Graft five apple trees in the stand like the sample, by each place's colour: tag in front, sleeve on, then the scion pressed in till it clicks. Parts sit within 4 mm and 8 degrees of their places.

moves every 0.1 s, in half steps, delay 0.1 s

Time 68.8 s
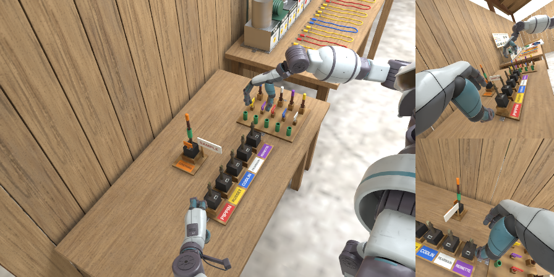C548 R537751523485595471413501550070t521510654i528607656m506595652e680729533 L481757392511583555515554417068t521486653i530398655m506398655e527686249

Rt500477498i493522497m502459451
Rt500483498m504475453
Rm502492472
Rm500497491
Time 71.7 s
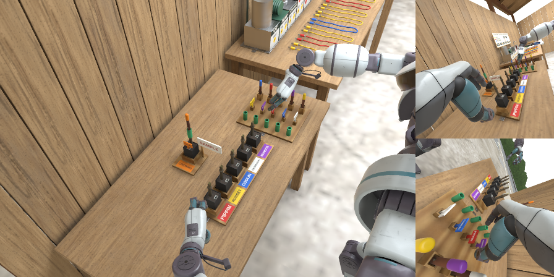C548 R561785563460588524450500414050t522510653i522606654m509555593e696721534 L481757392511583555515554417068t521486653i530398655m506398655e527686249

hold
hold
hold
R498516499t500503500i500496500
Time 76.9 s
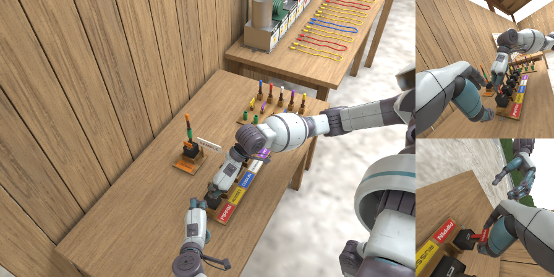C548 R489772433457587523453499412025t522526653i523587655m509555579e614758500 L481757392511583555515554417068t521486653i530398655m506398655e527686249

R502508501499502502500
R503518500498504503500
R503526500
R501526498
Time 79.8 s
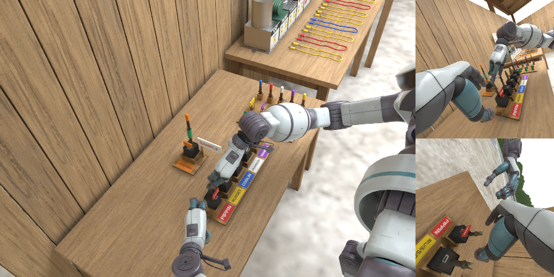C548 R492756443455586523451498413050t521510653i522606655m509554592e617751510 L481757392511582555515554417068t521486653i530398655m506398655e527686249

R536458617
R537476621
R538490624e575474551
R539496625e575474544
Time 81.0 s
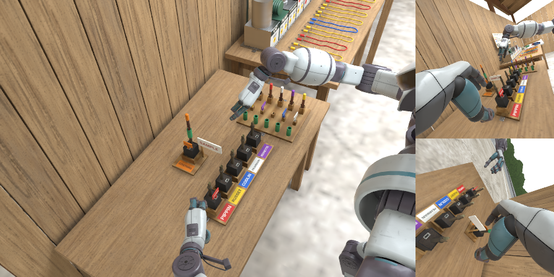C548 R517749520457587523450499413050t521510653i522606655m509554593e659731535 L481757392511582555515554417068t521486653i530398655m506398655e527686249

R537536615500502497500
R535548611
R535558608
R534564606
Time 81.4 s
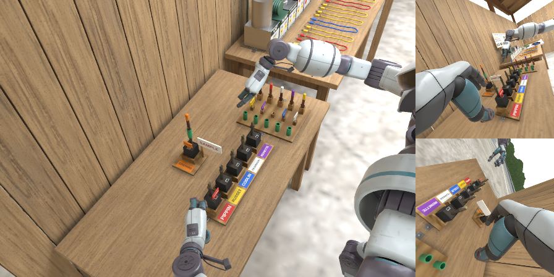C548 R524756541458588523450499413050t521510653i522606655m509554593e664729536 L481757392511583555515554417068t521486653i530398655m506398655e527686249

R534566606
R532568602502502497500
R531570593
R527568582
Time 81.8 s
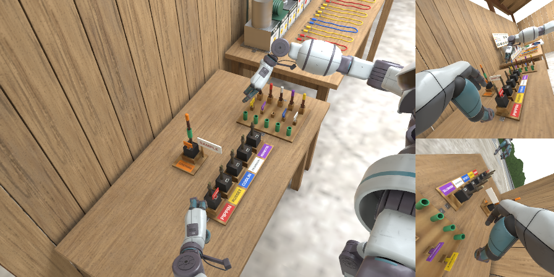C548 R532770564459588523450499414050t521510653i522606655m509554593e666731535 L481757392511583555515554417068t521486653i530398655m506398655e527686249

R520560559
R511548534
R505530514
R500516503
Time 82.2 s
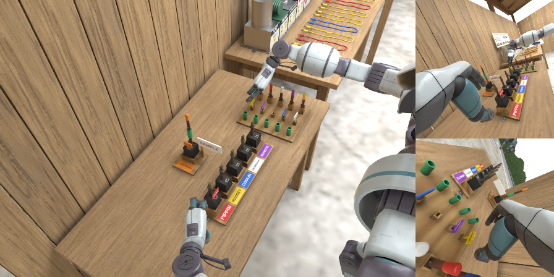C548 R536783577459588523450499414050t521510653i522606655m509554593e664733533 L481757392511583555515554417068t521486653i530398655m506398655e527686249

R500508497
hold
R500502500
hold
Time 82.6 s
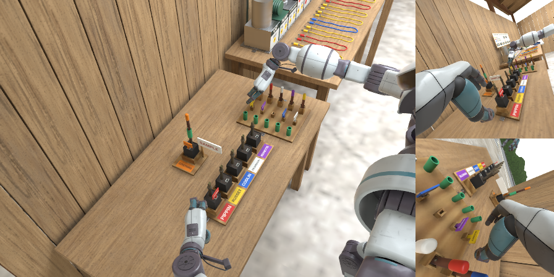C548 R536786578460588524449500414050t521510653i522606655m509554593e664734533 L481757392511583555515554417068t521486653i530398655m506398655e527686249

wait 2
R498514499t500504500i500499499
R496530499500498500500t500507500i500496499
R496542499t500510500i500492500
R497538500t500511500i500490500
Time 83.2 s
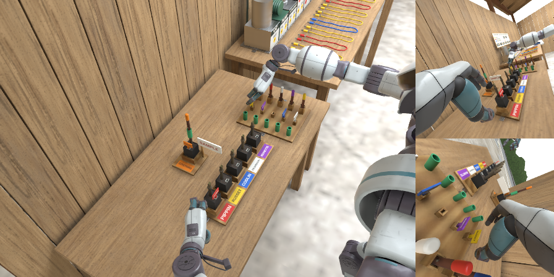C548 R536789578460588524450500414046t521513653i522604654m509554593e662735532 L482757392511583555515554417068t521486653i530398655m506398655e527686249

R500530500t500510500i500489500e500504497
R501518498t500510500i501489500
Rt500499500i500498500
Rt500502500i500496500m500500499
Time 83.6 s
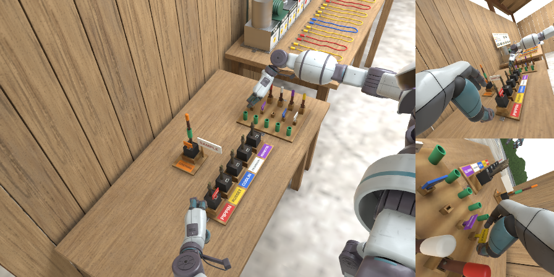C548 R536795578459588524450500413028t521525653i522592655m509554593e661736531 L481757392511583555515554417068t521486653i530398655m506398655e527686249

Rt501507499i501492499m500500496
Rt501515497i502485497
R499498502m500500496
R500488500t501514497i502486497m500500496
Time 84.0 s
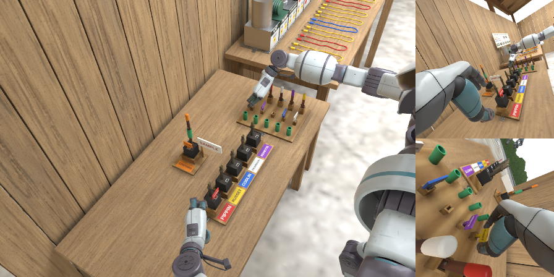C548 R536795577459588524450500413024t522527653i522588654m509554590e661736531 L481757392511583555515554417068t521486653i530398655m506398655e527686249

R500476500m500500496
R502464501m500500496
R501454498m500500496
R509446482
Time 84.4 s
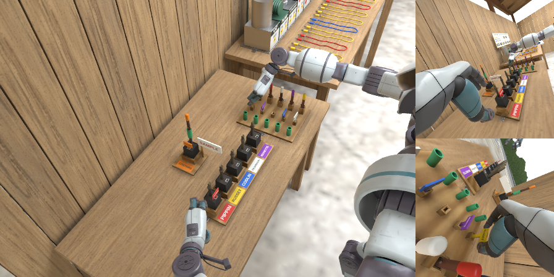C548 R536789578460588524450500414024t522527653i522588654m509554585e663734533 L481757392511583555515554417068t521486653i530398655m506398655e527686249

R518442461m500500496
R534444430
R546448406500500503500
R553456394m500501498e598470498
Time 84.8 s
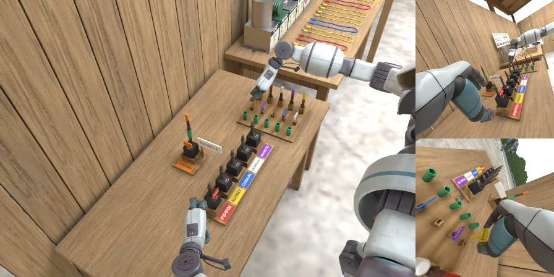C548 R540779569460588524450501414024t522527653i522588654m509554581e672731534 L481757392511583555515554417068t521486653i530398655m506398655e527686249

R552458391e591462500
R551460390
R549464389
R540464387
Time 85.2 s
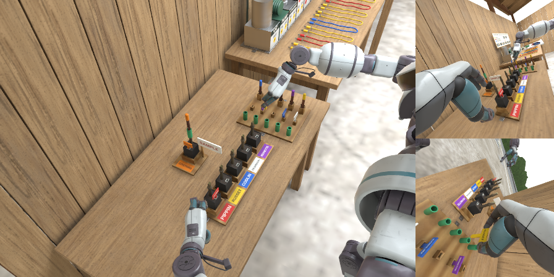C548 R551770546459588525449501414024t522527653i522588654m509555579e692724533 L482757392511583555515554417068t521486653i530398655m506398655e527686249

R531470382
R512480377499498502500
R493488375
R476496375
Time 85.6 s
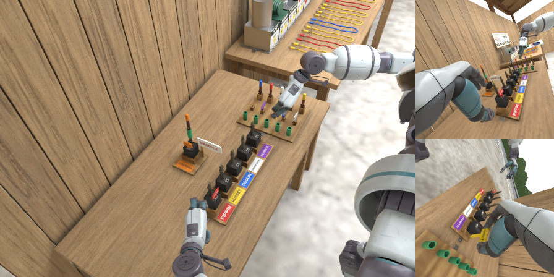C548 R557763521459587525449501414024t522527653i522588654m509555579e702717533 L482757392511583555515554417068t521486653i530398655m506398655e527686249

R467500377
R456502381
R449504386
R432506396
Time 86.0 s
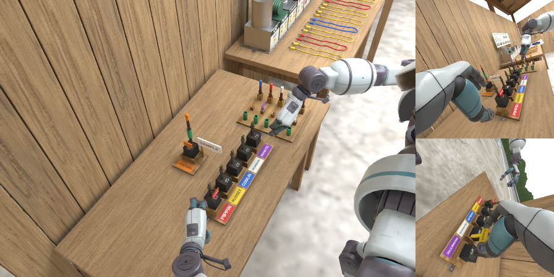C548 R551763495458587525450501414024t522527653i522588654m509555579e692730530 L481757392511583555515553417068t521486653i530398655m506398655e527686249

R416508406499500502500
R402510418
R397510424
R396510429
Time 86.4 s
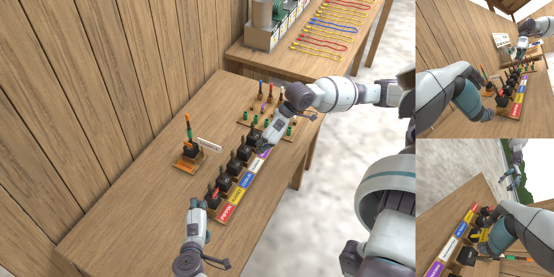C548 R533764475458587525449500414024t522527653i522588654m509555579e667747524 L481757392511583555515553417068t521486653i530398655m506398655e527686249

R397510430
R401514435500498503500e394536445
R410520440
R433524455
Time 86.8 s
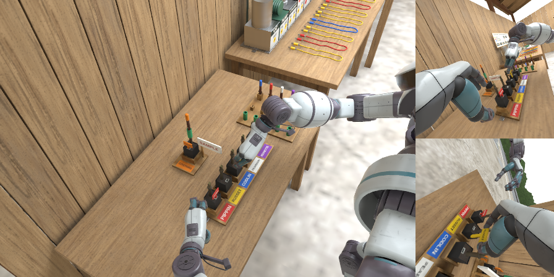C548 R509767458457587524450500413024t522527653i522588654m509555579e636757510 L481757392511583555515553417068t521486653i530398655m506398655e527686249

R460526474
R482522491
R496516499
R502510501
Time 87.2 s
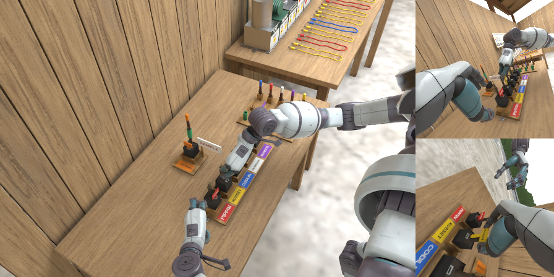C548 R501771453457587525450500413024t522527653i522588654m509555579e631759507 L481757392511583555515554417068t521486653i530398655m506398655e527686249

hold
hold
hold
R502508501497502500500
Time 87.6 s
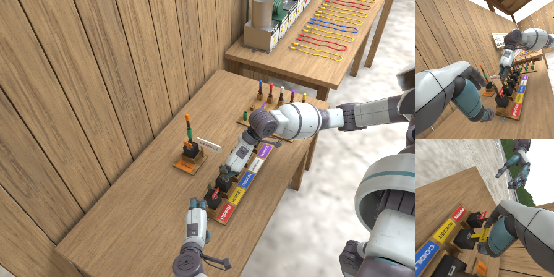C548 R501773453457587524450500413024t522527653i522588654m509555579e632760507 L481757392511583555515554417068t521486653i530398655m506398655e527686249

R503518500494502501500
R503526500496502502500
R500528500
R500528500
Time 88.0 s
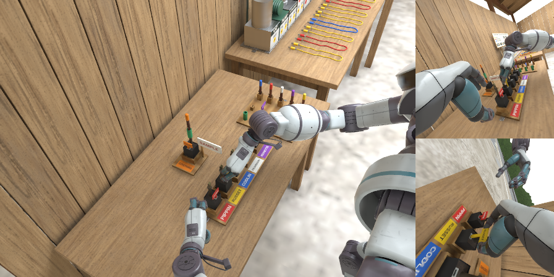C548 R501776453457587523449497414024t522527653i522588654m509555579e634761506 L481757392511583555515554417068t521486653i530398655m506398655e527687249

R500526500
R500522500
R500516500
R502508501
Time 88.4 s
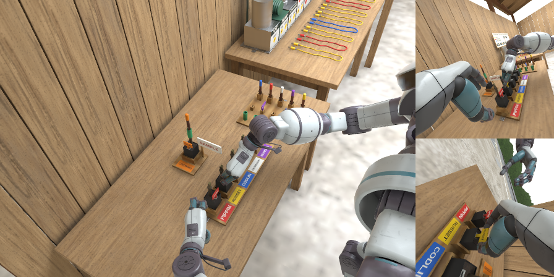C548 R501781453456587523449497414024t522527653i522588654m509555579e636763505 L481757392511583555515554417068t521486653i530398655m506398655e527686249

hold
hold
hold
R500504500t501507499i501493499
R500502500t501500500i500499500
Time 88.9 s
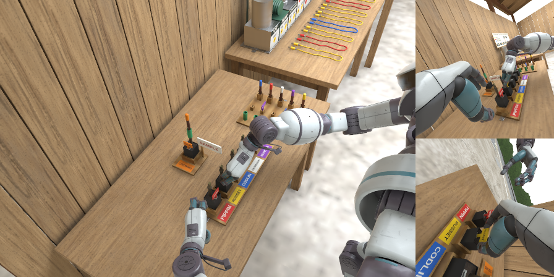C548 R501782453456587523449497414026t521526653i522589654m509555579e636763504 L481757392511583555515554417068t521486653i530398655m506398655e527687249

Rt500499500i500501500
hold
Rt500499500i500501500
Rt500499500
Rt500495500i500505500m500500501
Rt500491500i499510500m500499506
Rt500489500i499513500m500500507
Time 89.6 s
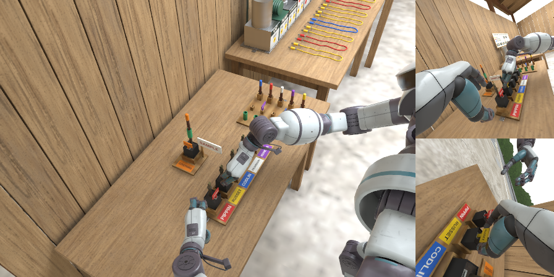C548 R501782453456587523449497414029t521524653i522591654m509555579e636763504 L481757392511583555515554417068t521486653i530398655m506398655e527686249

R500496500t501488500i500512500m500500507
R500484500i500507500m500500507
R502470501m500500506
R515454510m500499505
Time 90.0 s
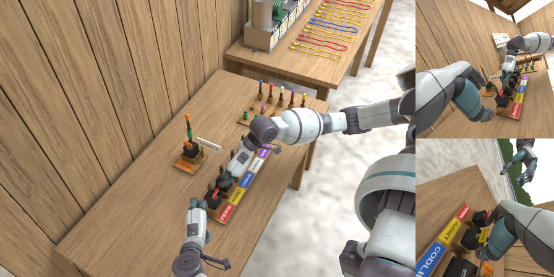C548 R501781453456587523449497414048t521511653i521605654m509555587e636762505 L481757392511583555515554417068t521486653i530398655m506398655e527686249

R534446522
R567462545
R594486561
R610502571500500497500e623472548
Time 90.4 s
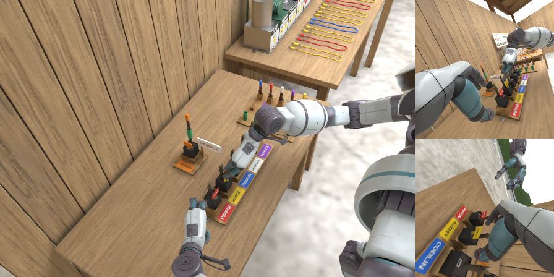C548 R511771459456587523449497414050t522509653i521606654m509554592e648757514 L481757392511582555515554417068t521486653i530398655m506398655e527687249

R611506572
R608510577
R601508582501500498500
R595506590
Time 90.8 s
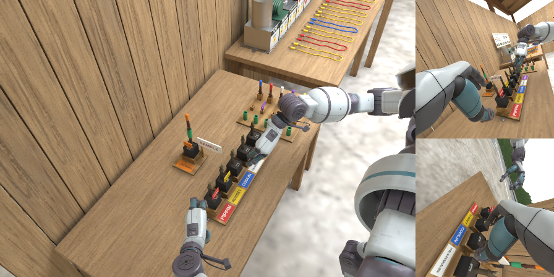C548 R532772473457587523449497414050t522509653i521606654m509554592e669750520 L481757392511582555515554417068t521486653i530398655m506398655e527686249

R588504599
R581502604500500497500
R576502608
R568504611
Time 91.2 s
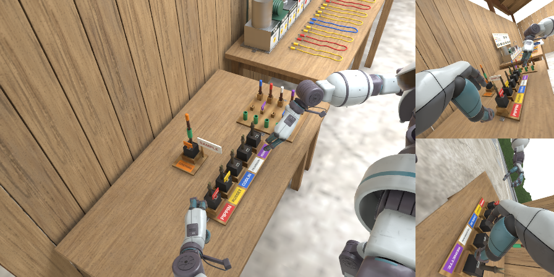C548 R551773493457587523449498414050t522509653i521606654m509554592e694731529 L481757392511582555515554417068t521486653i530398655m506398655e527686249

R561508614501500498500
R550510618
R541512623501500498500
R534516626
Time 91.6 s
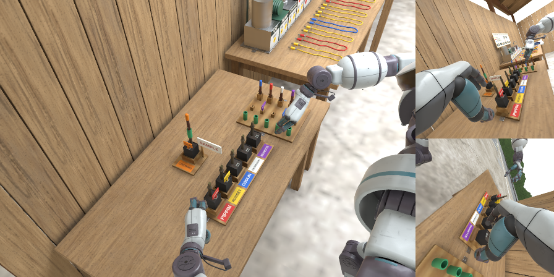C548 R564774517458588523449499414050t522509653i521606654m509554592e709711532 L481757392511582555515554417068t521486653i530398655m506398655e527686249

R531520623501500496500
R527522618
R523526607
R517532579
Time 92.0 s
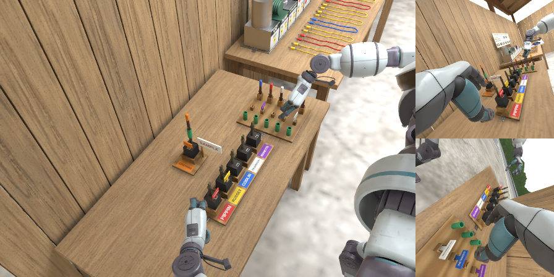C548 R571778543459588523450499414050t522509653i521606654m509554592e711708532 L481757392511583555515554417068t521486653i530398655m506398655e527686249

R511532547
R505526519
R501516506
R500508500
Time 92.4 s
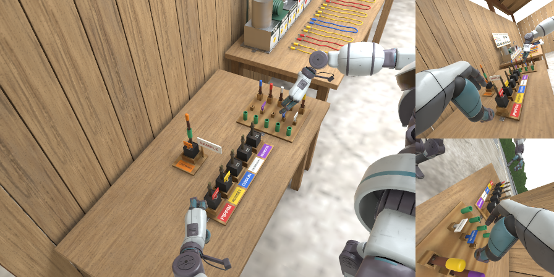C548 R574784555459588523450499414050t522509653i521606654m509554592e709712532 L481757392511583555515554417068t521486653i530398655m506398655e527686249

R500504500
hold
hold
hold
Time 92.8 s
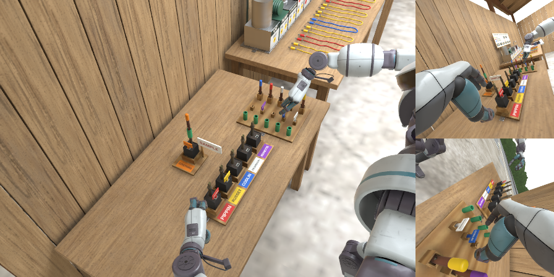C548 R574786556460588524449500414050t522509653i521606654m509554592e709713531 L481757392511583555515554417068t521486653i530398655m506398655e527686249

R497518498t499503500i500498500
R498536496t499507500i500494500
R498544496t500510500i500491500
R498538499t500512500i500489500
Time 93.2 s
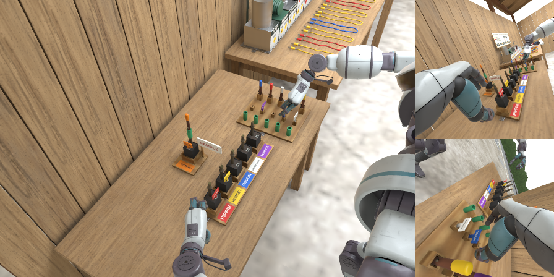C548 R574789555460588524449500414047t521512653i521604654m509554592e708715531 L481757392511583555515554417068t521486653i530398655m506398655e527686249

R500530500t500511500i500489500
R502518501t500510500i501489500
R500506500t500508500i500495500
Rt500501500i500496500
